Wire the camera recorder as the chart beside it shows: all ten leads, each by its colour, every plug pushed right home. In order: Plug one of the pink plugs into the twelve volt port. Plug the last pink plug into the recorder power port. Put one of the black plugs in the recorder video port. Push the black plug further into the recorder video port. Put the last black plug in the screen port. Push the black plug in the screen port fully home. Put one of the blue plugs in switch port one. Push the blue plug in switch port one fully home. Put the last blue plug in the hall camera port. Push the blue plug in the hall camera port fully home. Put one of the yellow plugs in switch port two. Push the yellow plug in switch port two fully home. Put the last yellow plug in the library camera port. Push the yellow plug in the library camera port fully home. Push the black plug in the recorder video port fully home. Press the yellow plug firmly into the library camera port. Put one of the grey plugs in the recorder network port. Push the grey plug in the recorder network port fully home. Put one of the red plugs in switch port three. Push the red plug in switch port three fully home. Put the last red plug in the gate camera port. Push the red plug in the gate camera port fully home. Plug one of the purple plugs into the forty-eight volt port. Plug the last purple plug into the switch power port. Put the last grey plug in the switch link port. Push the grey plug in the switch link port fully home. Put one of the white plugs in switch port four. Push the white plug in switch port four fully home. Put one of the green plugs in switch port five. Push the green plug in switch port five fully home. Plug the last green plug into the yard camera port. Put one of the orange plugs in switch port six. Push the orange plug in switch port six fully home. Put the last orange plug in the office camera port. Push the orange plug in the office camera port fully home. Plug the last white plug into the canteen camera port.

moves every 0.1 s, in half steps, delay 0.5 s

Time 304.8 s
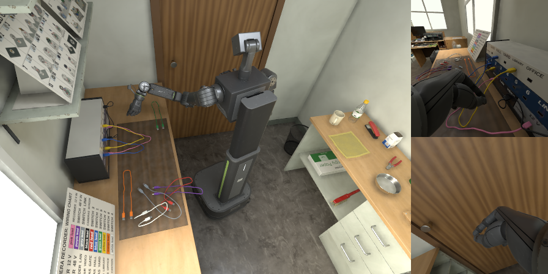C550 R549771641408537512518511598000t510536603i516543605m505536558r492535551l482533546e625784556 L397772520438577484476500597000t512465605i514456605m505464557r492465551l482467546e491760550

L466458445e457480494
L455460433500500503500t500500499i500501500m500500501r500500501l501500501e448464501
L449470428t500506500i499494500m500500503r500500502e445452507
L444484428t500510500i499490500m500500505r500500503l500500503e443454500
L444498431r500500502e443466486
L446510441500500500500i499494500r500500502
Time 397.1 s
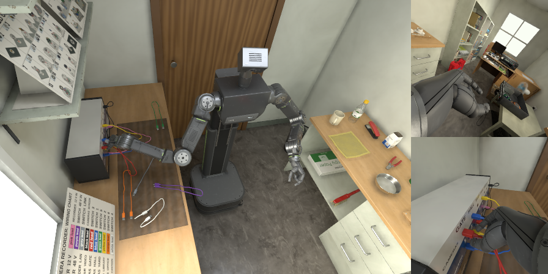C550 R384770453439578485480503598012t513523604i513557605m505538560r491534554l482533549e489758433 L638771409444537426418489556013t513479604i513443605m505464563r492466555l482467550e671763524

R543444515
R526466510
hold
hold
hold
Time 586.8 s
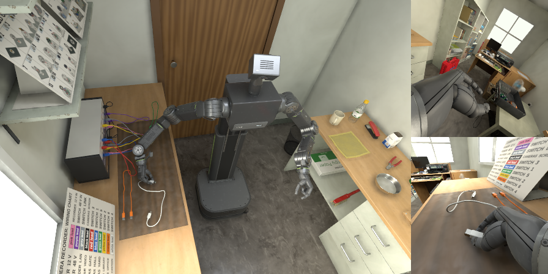C550 R443817427562575478466500406003t512529604i513551605m506538553r492536547l482535543e470754506 L643771390438537431423489563013t513479604i513443605m505464563r492466555l482467550e684763502

hold
hold
hold
hold
hold
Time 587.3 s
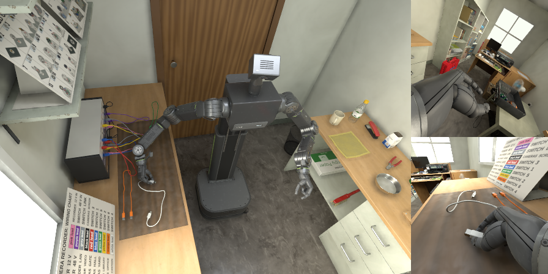C550 R443817427562575478466500406003t512529604i513551605m506538553r492536547l482535543e470754506 L643771390438537431423489563013t513479604i513443605m505464563r492466555l482467550e684763502

hold
hold
hold
hold
hold
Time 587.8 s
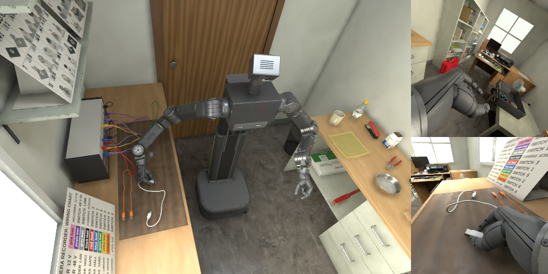C550 R443817427562575478466500406003t512529604i513551605m506538553r492536547l482535543e470754506 L643771390438537431423489563013t513479604i513443605m505464563r492466555l482467550e684763502

hold
hold
hold
hold
hold
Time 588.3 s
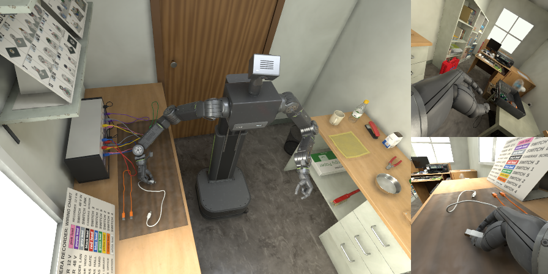C550 R443817427562575478466500406003t512529604i513551605m506538553r492536547l482535543e470754506 L643771390438537431423489563013t513479604i513443605m505464563r492466555l482467550e684763502

hold
hold
hold
hold
hold
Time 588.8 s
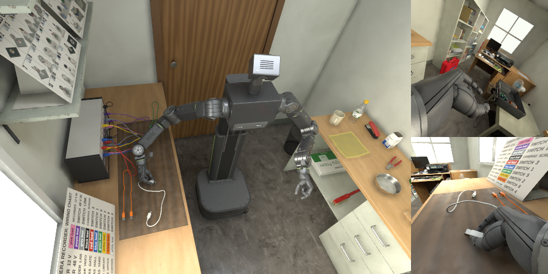C550 R443817427562575478466500406003t512529604i513551605m506538553r492536547l482535543e470754506 L643771390438537431423489563013t513479604i513443605m505464563r492466555l482467550e684763502

hold
hold
hold
hold
hold
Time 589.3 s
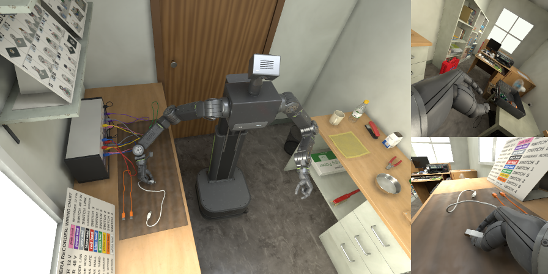C550 R443817427562575478466500406003t512529604i513551605m506538553r492536547l482535543e470754506 L643771390438537431423489563013t513479604i513443605m505464563r492466555l482467550e684763502

hold
R500502500497500492500t502513496i502488496
R500500500493500483500t502515495i503485495
R500494500493500483500t502516494
R500482500t502513495i502487495m500500499e496494499
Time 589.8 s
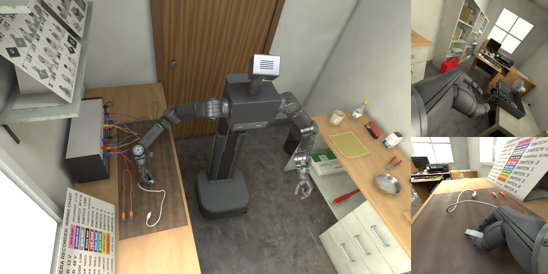C550 R443817427562575478466500406003t512529604i513551605m506538553r492536547l482535543e470754506 L643771390438537431423489563013t513479604i513443605m505464563r492466555l482467550e684763502

R500462500498506496500t501508498i500491497l500500499e494478522
R501442501499512499500t501506499i500493498
R502424504499524499500t501507498m500500501r500500501l501500500
R502412504498534496500e525474571
R500404503498544496500t501509497i501491497e539484576
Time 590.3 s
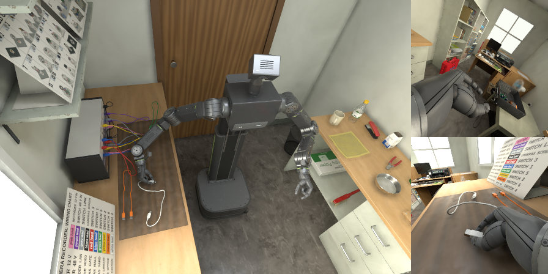C550 R443817427567570476466500406002t512529604i515550605m506538553r492536547l482535543e470756504 L643771390438537431423489563013t513479604i513443605m505464563r492466555l482467550e684763502

R500400503497548497500t501510497i501489496r499500500e549492574
R500398503497552497500t501512496i502487495m500500499e552492568
R500398503496552496500t502513496i503486495r500500499e550492561
R499404501496552496500t502515495i503485494r500500499e549498550
R496412502494552497500t502516494i502484494e549508539
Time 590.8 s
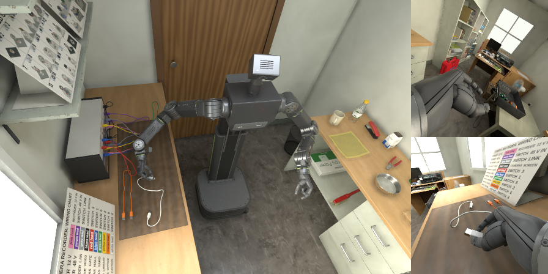C550 R443803427563569465451500413003t512529604i513551605m506538553r492536548l482535543e473749515 L643771390438537431423489563013t513479604i513443605m505464563r492466555l482467550e684763502

R489432501493552496500e545514527
R482452502491552498500e539516519
R475476501490552496500
R470492500490552496500t502510497i502488496
R467502500490552496500t501506499i501492498
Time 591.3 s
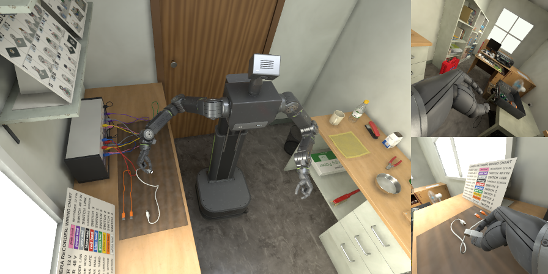C550 R442783427548567444424501435003t512529604i514550605m506538553r491536547l482535543e482748527 L643771390438537431423489563013t513479604i513443605m505464563r492466555l482467550e684763502

R467508500491552498500t501506498m500500501
R467508500491552498500t501509497i501491497
R467510500493552499500t502511496i502489496
R466510499492552500500t502512496i502488495
R466510499492552500500t502514496i503486495
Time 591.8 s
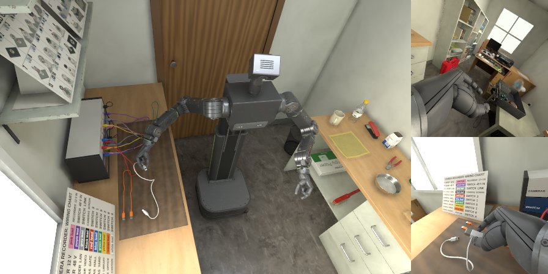C550 R437778426526563427406500466003t512528604i513550605m506538552r491536547l482535543e490755528 L643771390438537431423489563013t513479604i513443605m505464563r492466555l482467550e684763502

R466510499492554500500t502516495i503485494m500500499
R469510499492550500500t502516494
R477506498494538500500i501484494
R487504499t502516494
hold
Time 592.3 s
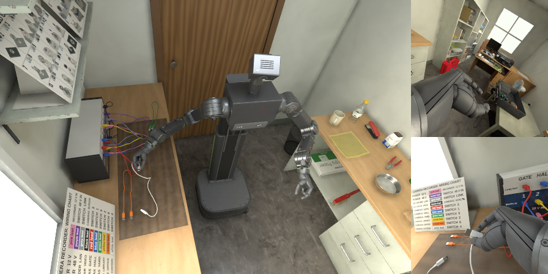C550 R429779426499558418400499501003t512528604i514550605m506538553r491536547l482535543e503772516 L643771390438537431423489562013t513479604i513443605m505464563r492466555l482467550e684763502

Rt502511497i502488496
Rt501507498i501492498
Rm500500501
hold
Rt501508498r500500501
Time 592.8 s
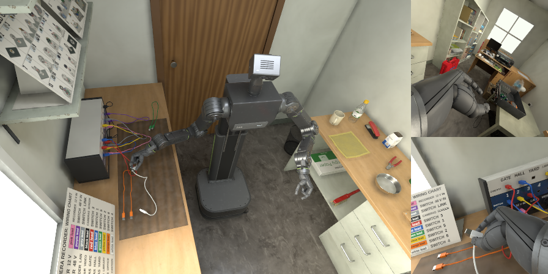C550 R424780426480555419403500524002t512529604i513550605m506538552r491536547l482535543e510780503 L643771390438537431423489562013t513479604i513443605m505464563r492466555l482467550e684763502

hold
hold
R499496513503504500500
R499492526506510500500
R498488547511520497500
